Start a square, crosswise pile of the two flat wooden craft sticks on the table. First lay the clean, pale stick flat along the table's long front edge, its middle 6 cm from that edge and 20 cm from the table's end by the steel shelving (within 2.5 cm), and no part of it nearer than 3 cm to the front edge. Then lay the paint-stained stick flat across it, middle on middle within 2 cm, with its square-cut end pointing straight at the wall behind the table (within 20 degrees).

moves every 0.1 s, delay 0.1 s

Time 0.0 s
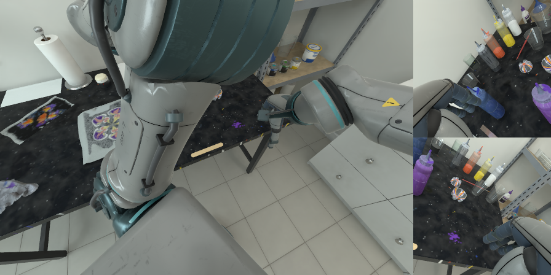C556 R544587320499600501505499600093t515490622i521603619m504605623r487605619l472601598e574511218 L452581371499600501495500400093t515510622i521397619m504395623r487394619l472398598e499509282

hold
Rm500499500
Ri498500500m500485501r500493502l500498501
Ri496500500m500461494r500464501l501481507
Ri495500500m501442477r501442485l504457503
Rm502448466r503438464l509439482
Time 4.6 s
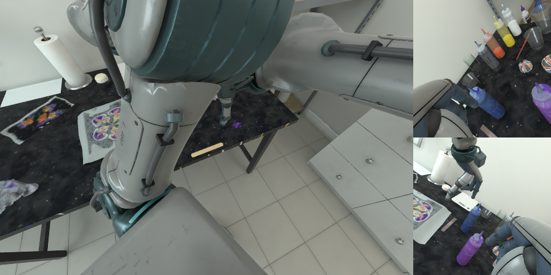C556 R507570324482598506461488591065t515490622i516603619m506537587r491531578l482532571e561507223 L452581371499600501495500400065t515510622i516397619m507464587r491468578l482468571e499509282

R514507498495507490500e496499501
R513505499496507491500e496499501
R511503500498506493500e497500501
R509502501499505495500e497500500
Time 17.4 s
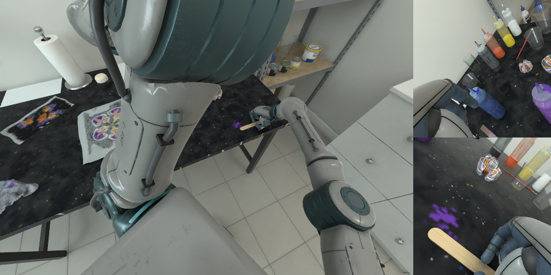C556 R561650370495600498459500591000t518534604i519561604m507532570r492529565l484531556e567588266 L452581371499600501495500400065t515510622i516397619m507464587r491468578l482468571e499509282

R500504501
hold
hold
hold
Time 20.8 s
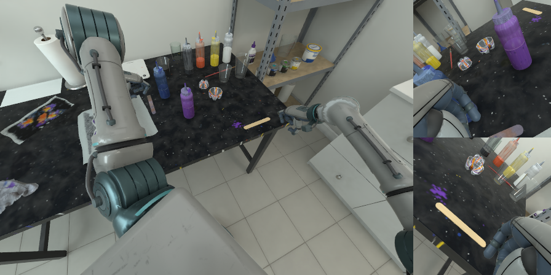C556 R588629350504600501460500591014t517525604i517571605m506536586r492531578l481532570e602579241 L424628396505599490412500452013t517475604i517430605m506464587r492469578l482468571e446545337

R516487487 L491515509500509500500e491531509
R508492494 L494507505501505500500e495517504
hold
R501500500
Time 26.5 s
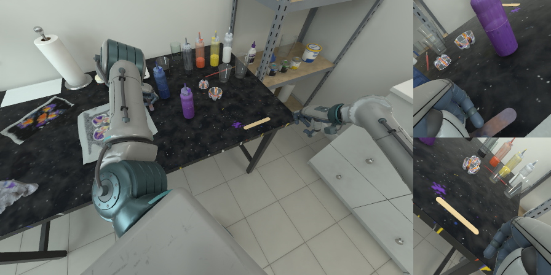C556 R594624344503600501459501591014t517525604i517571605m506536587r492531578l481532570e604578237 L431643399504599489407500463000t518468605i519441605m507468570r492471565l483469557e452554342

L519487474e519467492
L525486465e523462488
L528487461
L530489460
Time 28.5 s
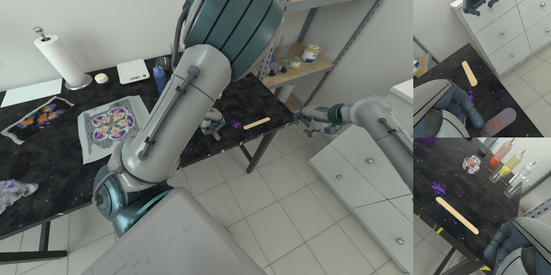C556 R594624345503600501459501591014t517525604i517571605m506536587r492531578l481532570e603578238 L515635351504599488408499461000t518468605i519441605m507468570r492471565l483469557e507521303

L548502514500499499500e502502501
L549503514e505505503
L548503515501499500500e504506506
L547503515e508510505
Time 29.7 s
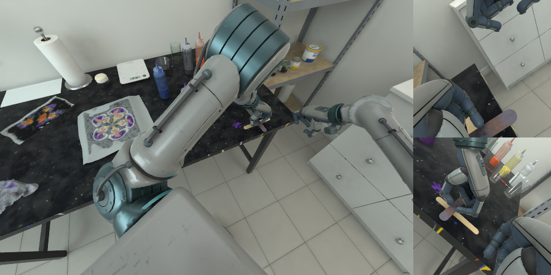C556 R594624345503600501459501591014t517525604i517571605m506536587r492531578l481532570e604578237 L561640364504599489408499460000t517468605i519441605m507468570r492471564l483469557e515531307

L505505503
L510511505
L511516505
L509519504
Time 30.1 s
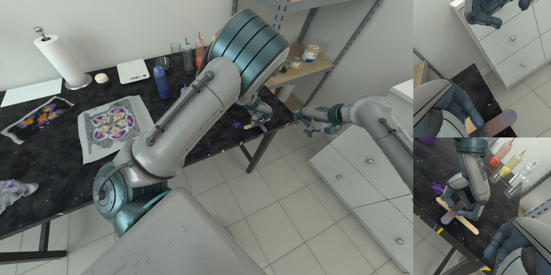C556 R594624345503600501459501591014t517525604i517571605m506536587r492531578l481532570e604578237 L564643365504599489408499460000t517468605i519441605m507468570r492471564l483469557e517535309

L505516503
L502511501
L501508500
L500507500
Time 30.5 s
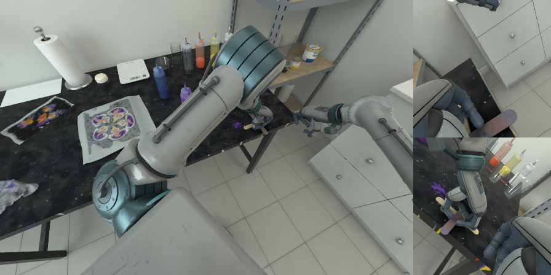C556 R594624345503600501459501591014t517525604i517571605m506536587r492531578l481532570e604578237 L566649366504599489408499460000t517468605i519441605m507468570r492471564l483469557e518539312

hold
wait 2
L500504500
hold
hold
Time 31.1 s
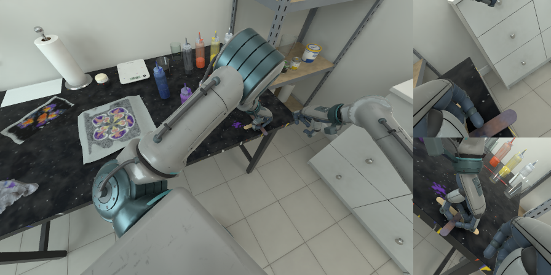C556 R594624345503600501459500591014t517525604i517571605m506536587r492531578l481532570e604578238 L567650366505599489409500460000t517468604i519441604m507468570r492471564l483469557e519539312

hold
hold
hold
hold
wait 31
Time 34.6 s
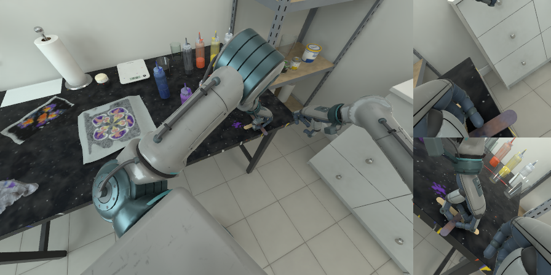C556 R594624345503600501459500591014t517525604i517571605m506536587r492531578l481532570e604578238 L567650366505599489409500460000t517468604i519441604m507468570r492471564l483469556e519539312

Lt500497497i501507497l501500500
hold
hold
hold
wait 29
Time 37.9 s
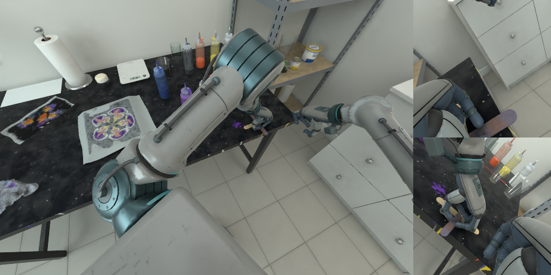C556 R594624345503600501459500591014t517525604i517571605m506536587r492531578l481532570e604578238 L567649366505599489409500460000t518468604i519441604m507468570r492471564l483469556e518539312

L499502500t500498499i500504499r500500499
L499501500t500499500i500501500r500500499l500500501
Lt500502500i500498500r499500500l499500500
L499501500t500505501i499496501r499500500l501500500
Lt499507501i499491501m500500503r500500503l500500502
L500499500m500499508l501500508
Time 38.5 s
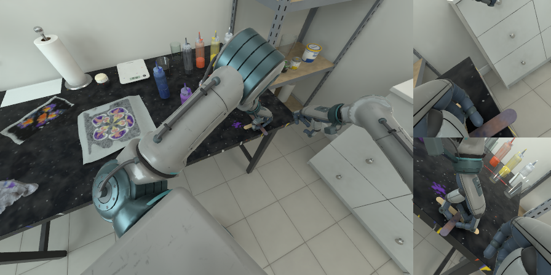C556 R594624345503600501459501591014t517525604i517571605m506536587r492531578l481532570e604578237 L566649366505599489408500460004t517472605i518437605m507468570r492472565l483469556e518539312

L500495500t499504500i499493500m500500509r500498509l500500506
L499489499t500501499i499497500m500498511l500499509
L495479496t501497499i500501500m500497509r500499504l500499505
L491471492m500497505r500499503
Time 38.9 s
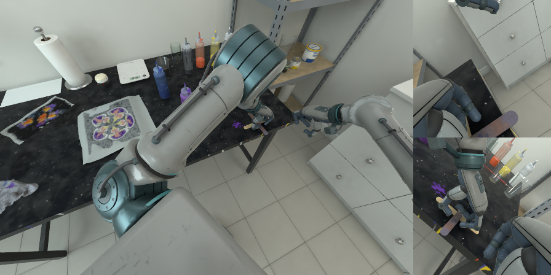C556 R594624344503600501459501591014t517525604i517571605m506536587r492531578l481532570e603578237 L565644365505599489409500460011t517475604i517431605m507466583r492470574l482469566e517535309

L482467485m499499503r500499503l500499502e481467486
L474465478m499499502l500499502e471461486
L471466477r499499503l500499502e472464480
L472467478l500499504e478470474
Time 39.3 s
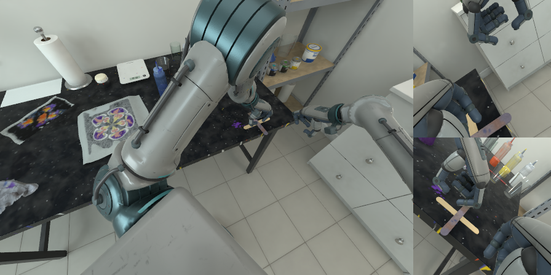C556 R594624345503600501459501591014t517525604i517571605m506536587r492531578l481532570e604578237 L556629358505599489409500460008t518472604i518433605m506464586r492469577l482468568e508520302

L478474482m500499501r500500501e483478476
L484482487l500500502e488485482
L491491493
hold
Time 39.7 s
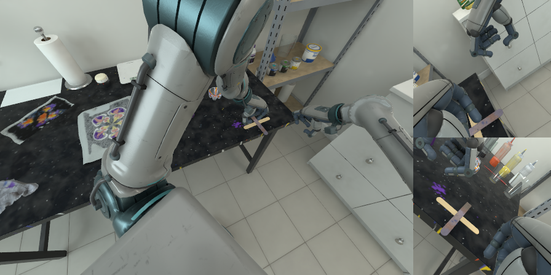C556 R594624345503600501459500591014t517525604i517571605m506536587r492531578l481532570e604578238 L548621352505599489409500460009t518472604i518433605m506464586r491468578l482468570e502513294

hold
hold
hold
hold
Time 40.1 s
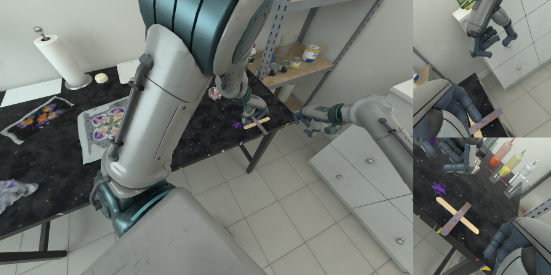C556 R594624345503600501459501591014t517525604i517571605m506536587r492531578l481532570e604578237 L548621352504599489408500460009t518472604i518433605m506464586r492469578l482468570e502513294

hold
hold
hold
hold
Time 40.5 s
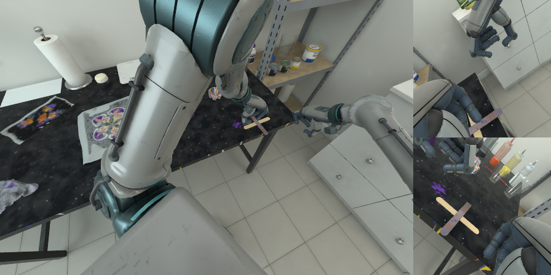C556 R594624345503600501459501591014t517525604i517571605m506536587r492531578l481532570e604578237 L548621352504599489408500460009t518472604i518433605m506464586r492469578l482468570e502513294

hold
hold
hold
hold
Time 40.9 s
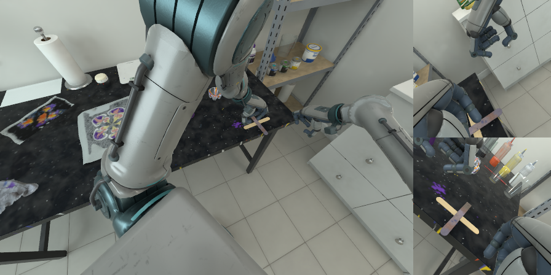C556 R594624345503600501459501591014t517525604i517571605m506536587r492531578l481532570e604578237 L548621352504599489408500460009t518472604i518433605m506464586r492469578l482468570e502513294

done
